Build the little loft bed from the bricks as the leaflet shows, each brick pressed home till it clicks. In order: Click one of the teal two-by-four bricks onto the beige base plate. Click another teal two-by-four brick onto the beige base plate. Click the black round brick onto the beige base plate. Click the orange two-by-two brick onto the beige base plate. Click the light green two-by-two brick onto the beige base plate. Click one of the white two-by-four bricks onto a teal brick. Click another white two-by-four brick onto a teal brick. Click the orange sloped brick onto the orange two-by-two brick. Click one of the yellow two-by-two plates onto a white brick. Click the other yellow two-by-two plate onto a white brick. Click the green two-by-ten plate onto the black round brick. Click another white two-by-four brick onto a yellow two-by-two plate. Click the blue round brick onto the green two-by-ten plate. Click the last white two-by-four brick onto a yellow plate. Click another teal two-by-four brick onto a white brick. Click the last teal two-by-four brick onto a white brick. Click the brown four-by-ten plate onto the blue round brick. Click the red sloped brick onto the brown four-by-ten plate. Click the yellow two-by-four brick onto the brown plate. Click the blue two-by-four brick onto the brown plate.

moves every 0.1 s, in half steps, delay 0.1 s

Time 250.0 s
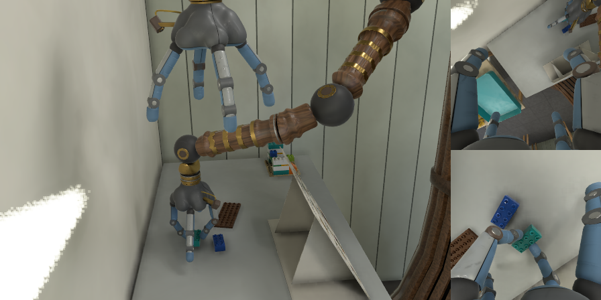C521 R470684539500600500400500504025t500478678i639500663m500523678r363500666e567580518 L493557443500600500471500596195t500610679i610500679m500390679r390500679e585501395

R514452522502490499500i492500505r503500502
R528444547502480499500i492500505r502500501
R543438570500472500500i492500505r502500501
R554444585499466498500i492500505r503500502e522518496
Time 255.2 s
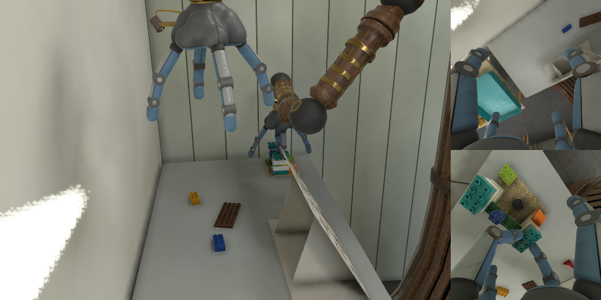C521 R549669661500600500507500400025t500479678i616500677m500523678r379500675e559600557 L493557444500600500471500596195t500610679i610500679m500390679r390500679e585501396

R502504499
hold
R502502499
hold
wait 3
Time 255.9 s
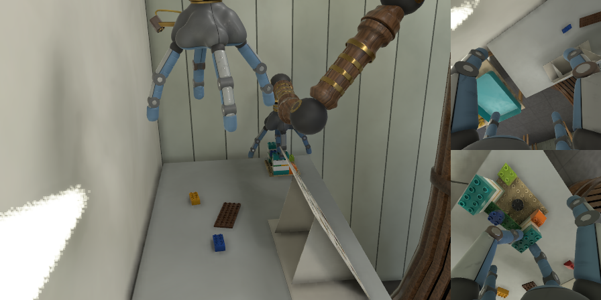C521 R549670660500600500507500400025t500479678i616500677m500523678r379500675e559600557 L493557444500600500471500596195t500610679i610500679m500390679r390500679e585501396

R503508501
R503514501
R502518499
R502526499
R503530501
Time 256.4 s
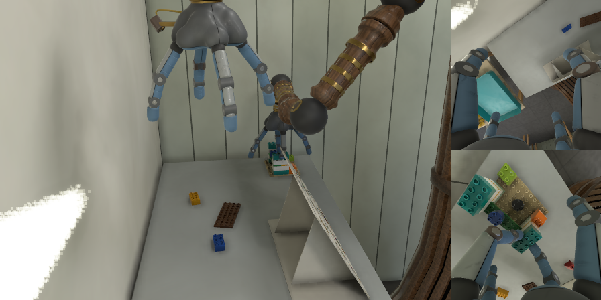C521 R549671660500600500507500400025t500479677i616500677m500523677r379500675e559600557 L493557443500600500471500596195t500610679i610500679m500390679r390500679e585501396

R503528501
R503528501
hold
hold
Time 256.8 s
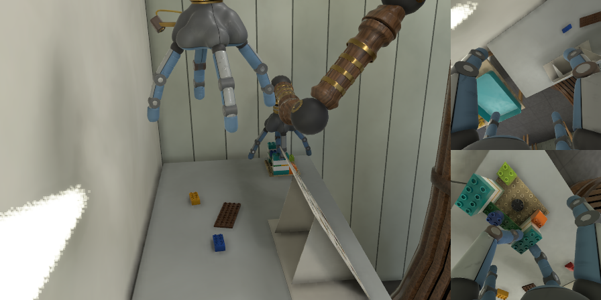C521 R549672660500600501507501400025t500479677i616500677m500523676r379500675e559600558 L494557443500600500471500596195t500610679i610500679m500390679r390500679e585502396

hold
R503512501t500510495m500486493e508506498
R503502501t500499500m500499500
R503502501m500501500
R503500501t500499500m500501500
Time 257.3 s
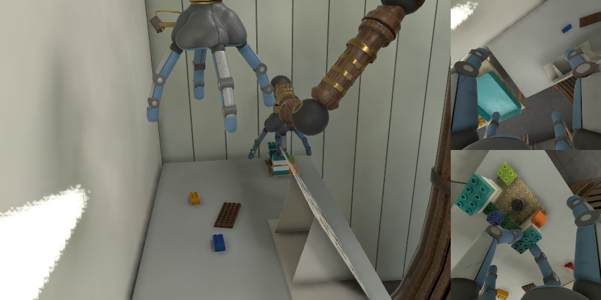C521 R549672660500600500507500400027t500478678i616500677m500524677r379500675e560600557 L493557443500600500471500596195t500610679i610500679m500390679r390500679e585502396

R503492501t500499499m500501499
R502482499t500497500i502500499m500502500r498500499
R502470499t500492500i513500494m500506500r489500493
R504460498t500493501i517500491m500507501r485500491
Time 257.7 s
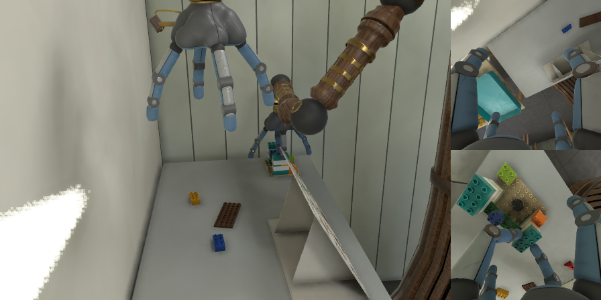C521 R549670660500600500507500400031t500475677i616500676m500526677r379500675e559600557 L493556444500600500471500596195t500610679i610500679m500390679r390500679e585501396

R504466498t500495501i520500488m500505502r482500487
R503478497500498500500t500498501i517500488r487500490
R505488496500496500500i512500491r492500493
R505492496i507500494e490488493
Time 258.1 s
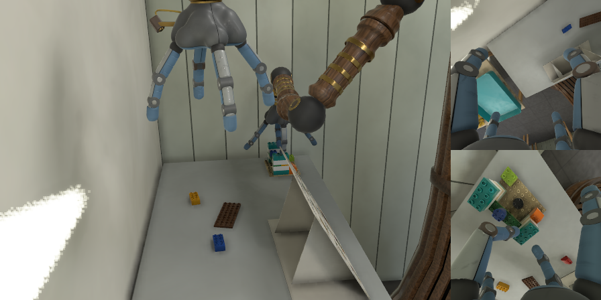C521 R550663660500600500507500400045t500468678i638500664m500533678r362500665e558598557 L493557444500600500471500596195t500610679i610500679m500390679r390500679e585501396

R505492496500498500500t500499500i504500497r493500494e480478494
R505488496500498500500r495500496e480478494
R502486495500496500500i501500499r496500496e489486494
R504488494
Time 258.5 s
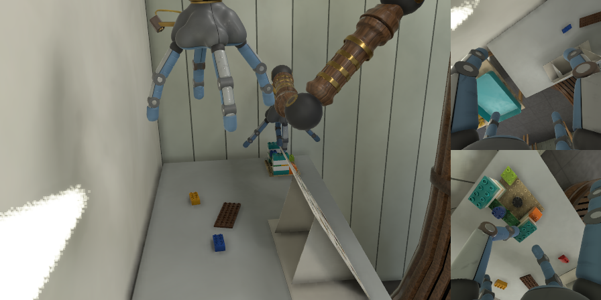C521 R550661659500600500509500400046t500467679i646500658m500533679r356500659e555595556 L493557444500600500471500596195t500610679i610500679m500390679r390500679e585501396

R504492494
R502494495
R501494497
R503492501
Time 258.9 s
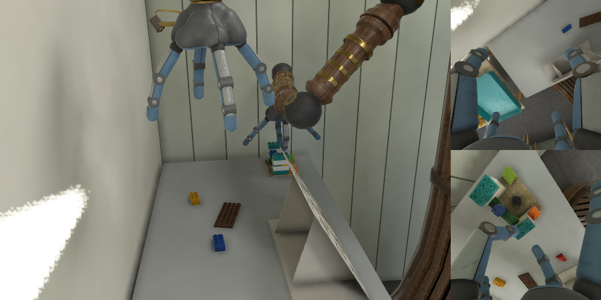C521 R550659658500600500511500401046t500467679i646500658m500533679r354500657e554594554 L493556444500600500471500596195t500610679i610500679m500390679r390500679e585501396

R501490506498502501500
R498488510498504501500
R498490510500504500500
R499494507502504499500
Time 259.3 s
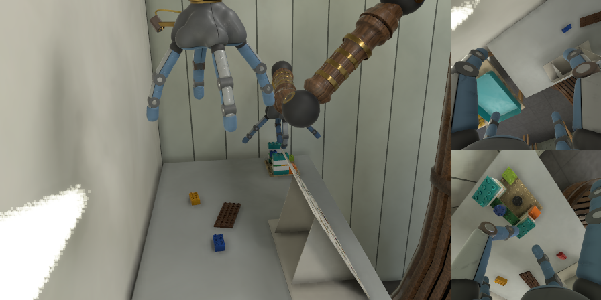C521 R550657659500600500509500400046t500467679i646500657m500533679r354500657e553593556 L493557444500600500471500596195t500610679i610500679m500390679r390500679e585501396

R501498506
hold
R501500502
R501502502
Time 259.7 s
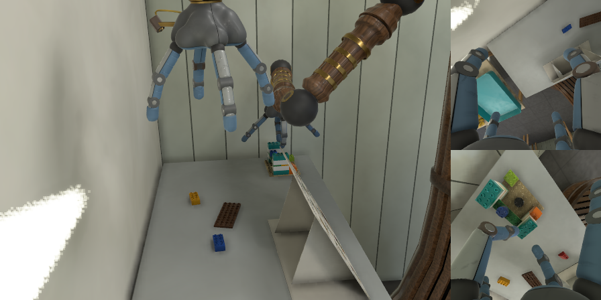C521 R549657660500600500507500400046t500467679i646500657m500533679r354500657e552593557 L493557444500600500471500596195t500610679i610500679m500390679r390500679e585501396

R503504501498502501500
R503504501
hold
hold
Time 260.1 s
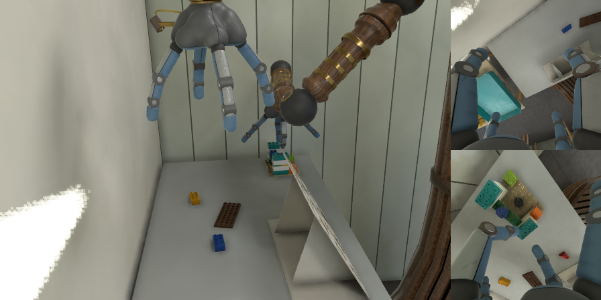C521 R549658660500600500506500400046t500467679i646500657m500533679r354500657e552592558 L493557444500600500471500596195t500610679i610500679m500390679r390500679e585501396

R502500499
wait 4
Rt500496502m500504502
Rt500478506m500522506
Rt500451507m500549506
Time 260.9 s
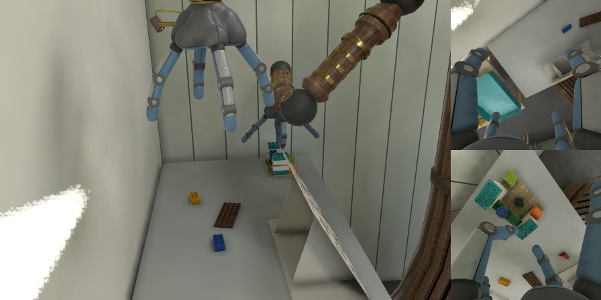C521 R549658660500600500507500400052t500464680i646500657m500535680r354500657e552592557 L493557444500600500471500596195t500610679i610500679m500390679r390500679e585501396

Rt500444501m500561500
Rt500452495m500554494
Rt500471493m500532493
hold
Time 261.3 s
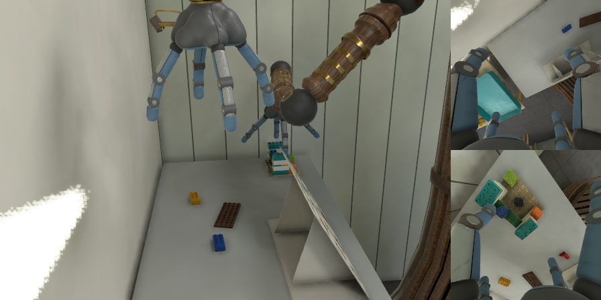C521 R549658660500600500507500400182t500399682i646500657m500601682r354500657e552592557 L493557444500600500471500596195t500610679i610500679m500390679r390500679e585501396

Rt500494498
hold
hold
hold
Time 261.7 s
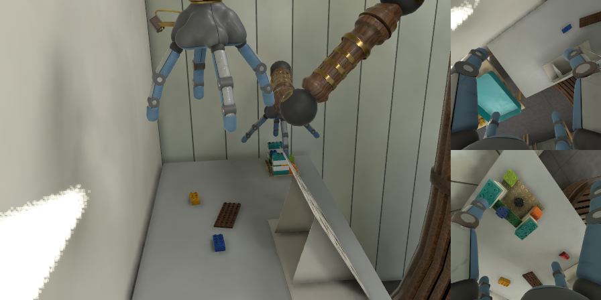C521 R549658660500600500507500400195t500390679i646500657m500609679r354500657e552592557 L493557444500600500471500596195t500610679i610500679m500390679r390500679e585501396

Rt500509500m500495500
R502496499t500513500m500489500
R502492499t500511500m500489500
R500488496501498502500t500508499m500490499
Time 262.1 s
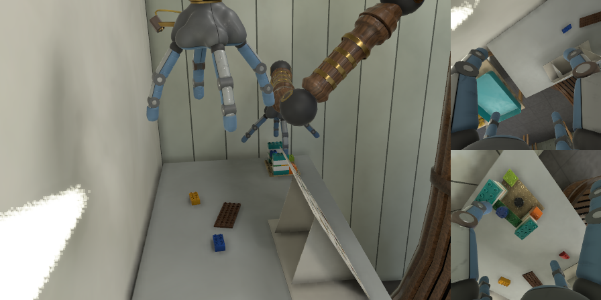C521 R549658660500600500507500400180t500401679i646500657m500601679r354500657e552592557 L493557444500600500471500596195t500610679i610500679m500390679r390500679e585501396

R499478483501492502500t500505500m500490500
R496466467500484500500t500505500m500489500e495478465
R489456448500476500500t500506500m500488500e488462446
R482450431500468500500t500507500m500489500e500462432
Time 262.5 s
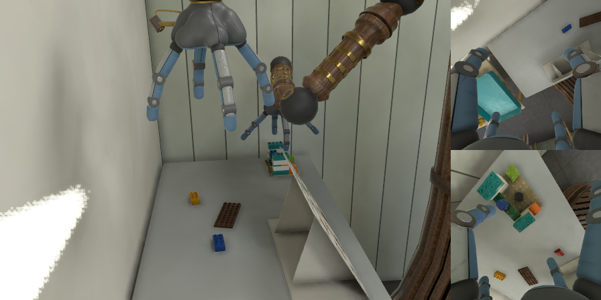C521 R548652655499600500515500401160t500408679i646500657m500587679r354500657e551590553 L493556444500600500471500596195t500610679i610500679m500390679r390500679e585501396

R479450426499466498500t500507500m500489500e497450427
R478452429499466498500t500508500m500488500e503454430
R472456434499464498500t500508500m500488500e510462436
R466460436499464498500t500508500m500488500e503450439
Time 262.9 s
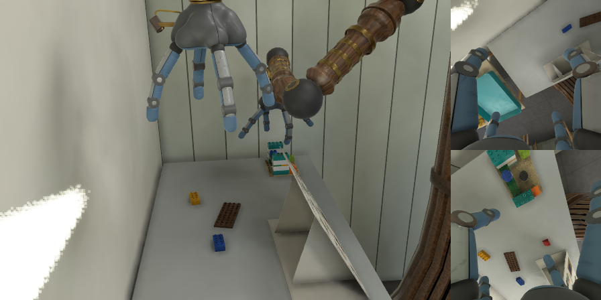C521 R543641639499600501541501409135t500418679i646500657m500573679r354500657e552581538 L493557443500600500471500596195t500610679i610500679m500390679r390500679e585501396

R461464439498466501500t500508500m500488500e505452443
R453470440498466501500t500508500m500488500
R445482437499464498500t500508500m500488500
R439496434499464498500t500511500m500488500
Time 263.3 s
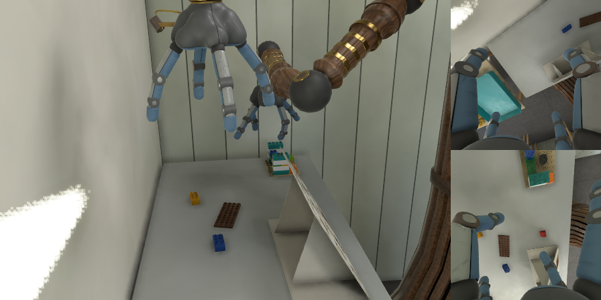C521 R533634625499600500564501423110t500429679i646500657m500559679r354500657e554573526 L493557443500600500471500596195t500610679i610500679m500390679r390500679e585501396

R435512431498468501500t500512500m500487498
R435526431498470501500t500512500m500489495e536506468
R438538432498472501500t500513499m500495498
R441548434499472503500t500513499m500497497
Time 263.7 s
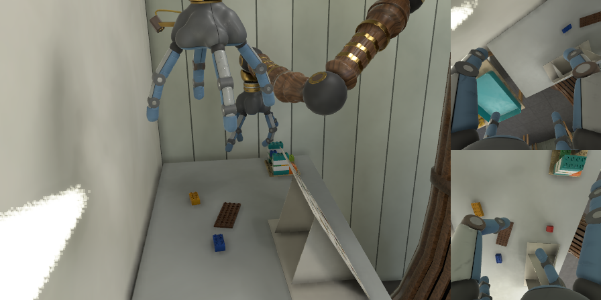C521 R519638610501600500581499441081t500443679i646500657m500544676r354500657e562572517 L493557443500600500471500596195t500610679i610500679m500390679r390500679e585501396

R446556439499472503500t500512495
R450564444501474502500t500503499i498500502m500492496r502500502
R452572447499474503500t500503498i501500500m500500499r500500501
R456576452498474501500t500502498e518532510
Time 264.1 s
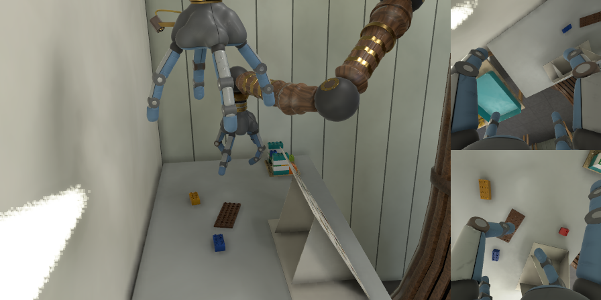C521 R506651596500600500591500460065t500455676i645500658m500539673r355500658e569575513 L493557443500600500471500596195t500610679i610500679m500390679r390500679e585501396

R461580458499478503500e516536515
R468586469499480503500t500501499m500502501
R477580478499486503500r499500499
R485572487499490503500
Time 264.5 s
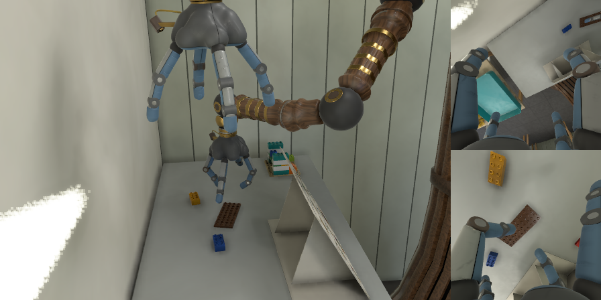C521 R498670587501600500597499476065t500458674i645500658m500542674r355500659e572582516 L493557443500600500471500596195t500610679i610500679m500390679r390500679e585501396

R492556493r498500498
R497542499501498502500
R500526500
R503516501
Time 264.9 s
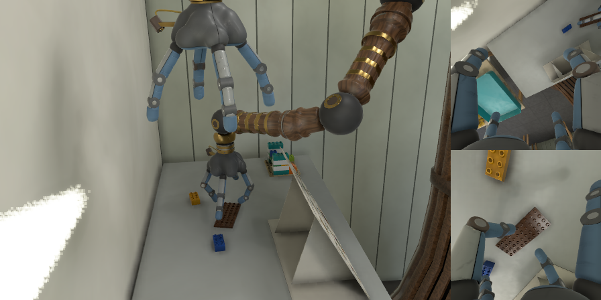C521 R496681585501600500598500480065t500458674i645500658m500542674r356500659e573587519 L493557443500600500471500596195t500610679i610500679m500390679r390500679e585501395

R501508502
hold
hold
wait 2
R503506501
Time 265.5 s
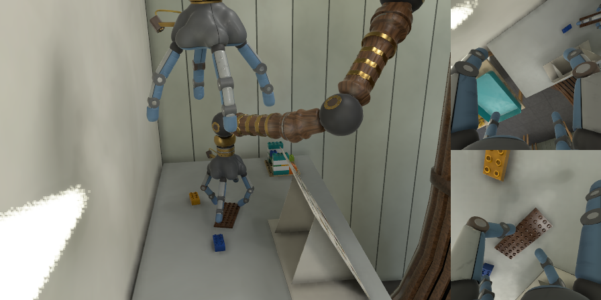C521 R496683585500600500598500479065t500458674i645500658m500542674r356500659e573587520 L493557443500600500471500596195t500610679i610500679m500390679r390500679e585501396

R503514501
R503522503
R503526501
R503526501
